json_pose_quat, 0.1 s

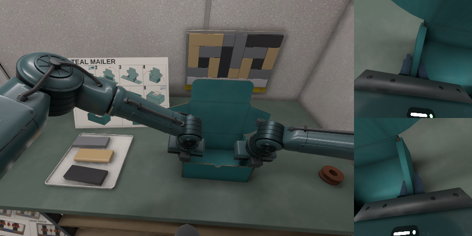R 493 -210 895, 36 -1 -93, -3 -100 0, 9. L 505 2 894, 35 6 -93, -4 -100 -8, 14. Base. Camera 111 6 1387, 78 4 -63, 5 -100 0
{"right": {"position": [0.493, -0.210, 0.895], "rotation": [0.001, 0.983, -0.016, 0.181], "gripper": 0.009}, "left": {"position": [0.505, 0.002, 0.894], "rotation": [0.037, -0.983, 0.028, -0.178], "gripper": 0.014}, "base": [0.000, 0.000, 0.000]}

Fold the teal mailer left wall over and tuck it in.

{"right": {"position": [0.493, -0.212, 0.887], "gripper": 0.000}, "left": {"position": [0.505, 0.003, 0.890], "rotation": [0.053, -0.983, 0.022, -0.177], "gripper": 0.012}}
